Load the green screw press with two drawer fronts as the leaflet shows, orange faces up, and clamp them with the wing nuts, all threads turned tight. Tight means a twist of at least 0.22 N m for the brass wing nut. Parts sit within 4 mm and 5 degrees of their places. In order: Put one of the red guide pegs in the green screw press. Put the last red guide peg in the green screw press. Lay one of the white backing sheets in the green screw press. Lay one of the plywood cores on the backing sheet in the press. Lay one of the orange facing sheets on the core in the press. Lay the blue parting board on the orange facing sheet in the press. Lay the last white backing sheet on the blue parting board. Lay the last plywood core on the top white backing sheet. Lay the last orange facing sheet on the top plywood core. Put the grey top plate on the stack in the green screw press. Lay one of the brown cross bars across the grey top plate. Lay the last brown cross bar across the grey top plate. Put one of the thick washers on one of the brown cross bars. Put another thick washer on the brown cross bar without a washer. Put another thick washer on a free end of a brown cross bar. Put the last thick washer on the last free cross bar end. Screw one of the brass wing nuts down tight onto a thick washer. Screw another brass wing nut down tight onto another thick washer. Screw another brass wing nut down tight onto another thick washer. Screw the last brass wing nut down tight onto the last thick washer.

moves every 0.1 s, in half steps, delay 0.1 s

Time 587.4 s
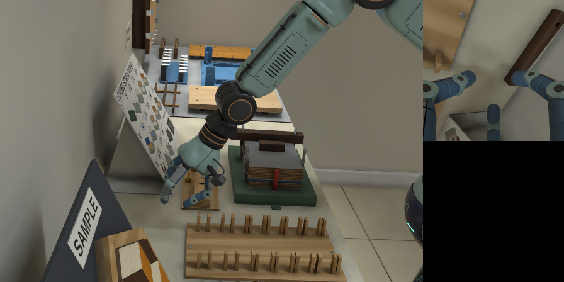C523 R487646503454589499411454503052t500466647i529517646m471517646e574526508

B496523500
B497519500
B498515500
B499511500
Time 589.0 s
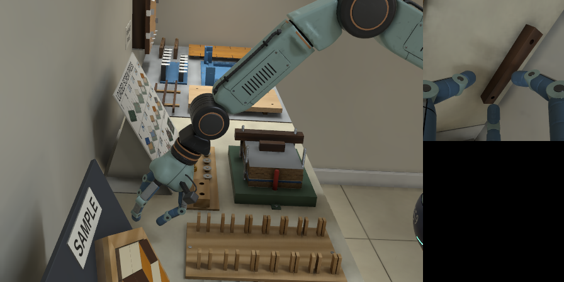C523 R469651493454589499411454503052t500466647i529517646m471517646e566541497

R431514499
R449510500
R474506500
hold
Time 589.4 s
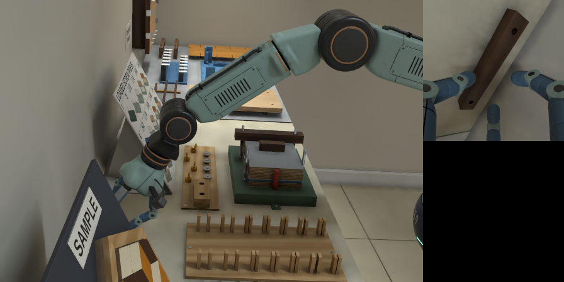C523 R457653493454589499411454503052t500466647i529517646m471517646e561554497

hold
hold
hold
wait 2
R498498500
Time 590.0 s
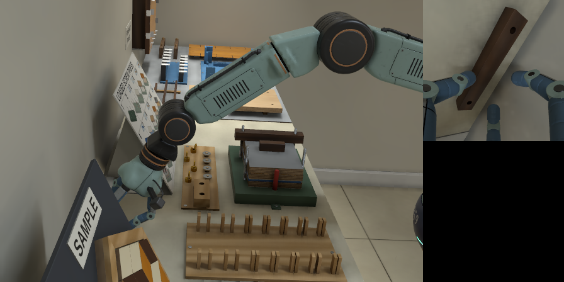C523 R457653493453589499412454503052t500466647i529517646m471517646e561554497

hold
hold
hold
R496518501
R492536503498500502500
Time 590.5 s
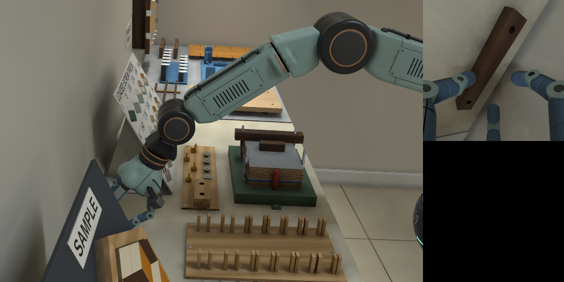C523 R457653493453588499412453503052t500466647i529517646m471517646e561555497

R486546504
R484540502
R484538501
R486532498
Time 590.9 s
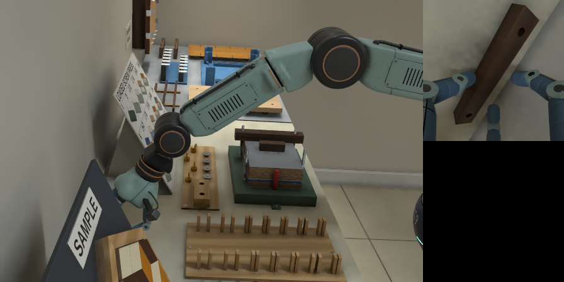C523 R454663493453588499412453504052t500466647i529517646m471517646e559565498

R490520500
hold
hold
R504508501501500492500t500499501
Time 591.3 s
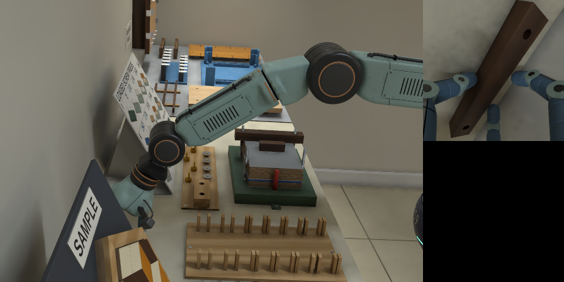C523 R453665493453588499412453504050t500468646i529517646m471517646e558569498

R510510500501500484500t500507498i490494497m510494497
R516512499501500484500t500516494i477487490m523486490
R518510501499500484500t500520491i472482485m528482485
R524508500499500484500t500519492i477483487m523484487
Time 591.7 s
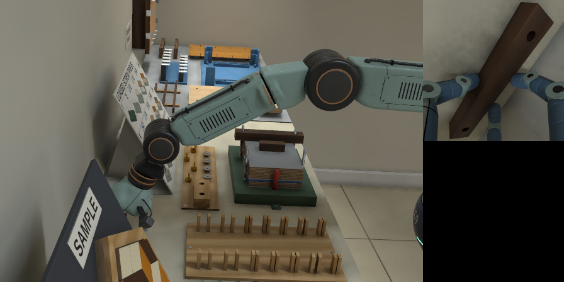C523 R455666493462592499408462503033t500473645i518515643m482514643e558574497

R531508501501500484500t500515495i493490497m507489497
R535508501501500484500t500510497i506493503m494492502
R536508500499500482500t500507499i506495503m495495503
R536506500499500482500t500504499i507496502m493496502
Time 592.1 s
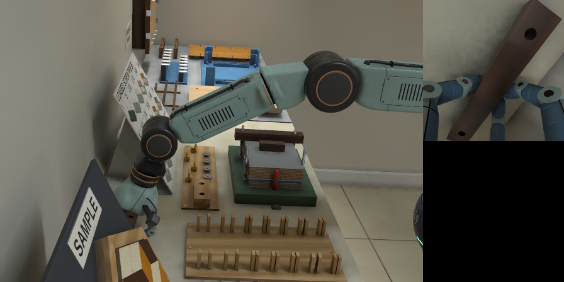C523 R462667493474597499403474503026t500473645i511514642m489514642e558572497

R533504503501500482500t500502500i508497502m492497502
R522504501502500488500t500501500i509498502m491498502
Rt500500501i507499502m493499502
R502502500500500498500t500499501i506500502m494500502
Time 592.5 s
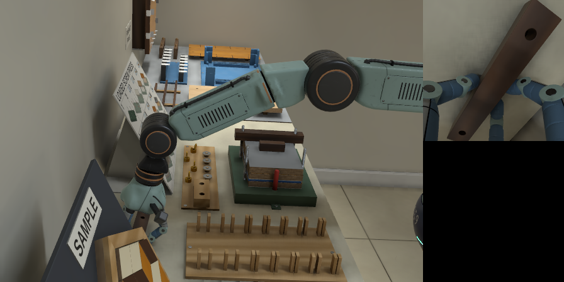C523 R467667493482598500402482503034t500472646i519515644m482515644e558573497

Ri505500501m495500501
Rt500499500
Ri498497499m502498499
R502504500t500507498i484492493m516492493
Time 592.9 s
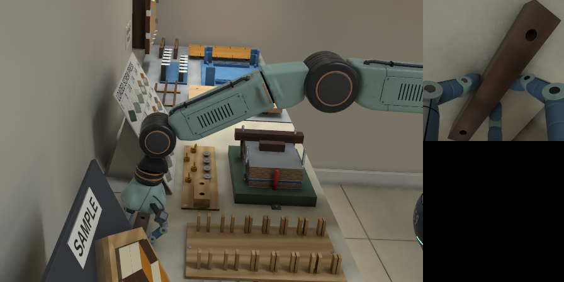C523 R467667493483599500402483503039t500472646i522516645m478516645e558573497

Rt500517494i473487485m527487485
R502504500t500523490i470484480m530484480
R500504500t500525488i484483488m517483488
Rt500527487i488483491
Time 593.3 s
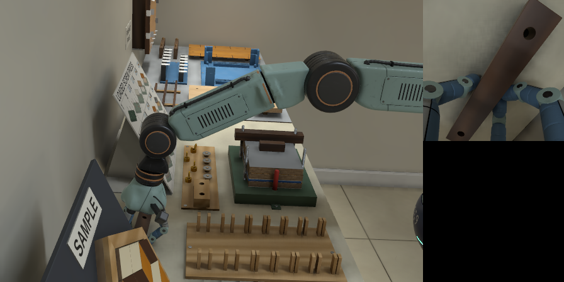C523 R467667493483599500402483503021t500473646i506514639m494514639e558573497

Rt500526489i490484493m510484492
Rt500524489i491485493m509485492
Rt500522491i493486494m507486494
R500502500t500520492i496487496m505487495
